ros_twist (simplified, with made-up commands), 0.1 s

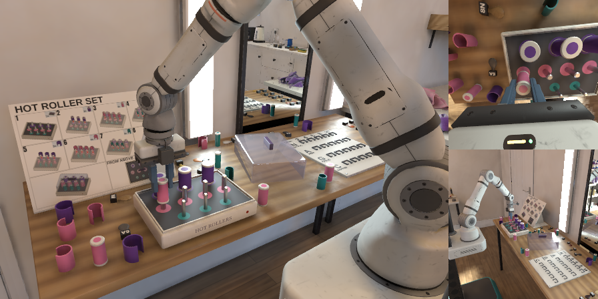R 528 252 116, 0 0 -100, -3 -100 0, 28. Base. Camera -124 524 533, 74 -52 -41, -56 -83 3

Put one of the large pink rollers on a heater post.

twist: {linear: {x: 0.001, y: -0.002, z: -0.066}, angular: {x: 0.00, y: 0.00, z: 0.00}}
gripper: {position: 0.019}
cmd_vel: {linear: {x: 0.000, y: 0.000}, angular: {z: 0.00}}
